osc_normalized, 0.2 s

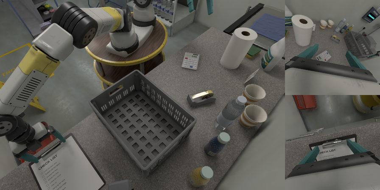R 110 -820 30, 5 -2 -100, 34 94 0, 110. L 457 27 266, 45 -70 -56, -68 -67 30, 110. Camera 569 -800 677, -29 49 -82, 89 45 -4

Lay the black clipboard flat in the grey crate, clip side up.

[0.006, 0.000, -0.035, 0.000, 0.000, 0.000, -0.27, 0.000, 0.000, 0.000, 0.000, 0.000, 0.000, -1.00]
